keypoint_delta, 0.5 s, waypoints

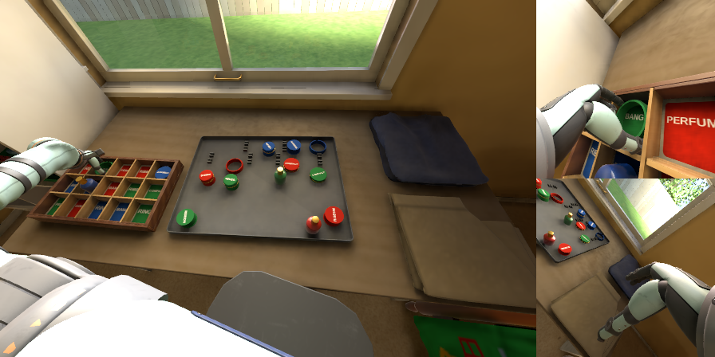R 414 207 11, 0 100 -1, -7 1 100, 81, tips 13 -10 103, 18 89 104, 3 90 105. L -647 515 409, 0 100 0, 63 0 -78, 41, tips 13 -3 104, 13 -75 105, 5 -38 53. Camera 549, -5 83 55, 100 6 0

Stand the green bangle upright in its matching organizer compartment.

R500500500500500500500500500 L500505499497501504503501497t500501500i500499500m500500501
